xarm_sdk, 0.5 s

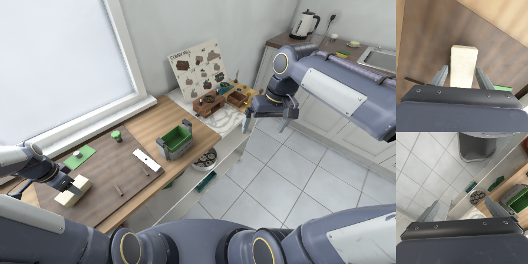R 385 -223 265, 0 0 -100, 0 100 0, 110. L 284 478 57, 0 0 -100, 42 91 0, 67. Base. Camera 50 -1 642, 66 -2 -75, -2 -100 0
right.set_servo_cartesian([385.4, -222.9, 264.9, 180.0, -0.1, 179.9])
right.set_gripper_position(850)
left.set_servo_cartesian([283.5, 477.6, 56.7, -179.9, -0.1, 155.2])
left.set_gripper_position(521)
base.move(0.0, 0.0, 0.0)

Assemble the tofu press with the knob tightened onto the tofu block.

right.set_servo_cartesian([385.3, -222.9, 265.0, 180.0, 0.0, 179.9])
left.set_servo_cartesian([283.5, 477.3, 57.2, -179.9, -0.1, 155.1])
left.set_gripper_position(460)
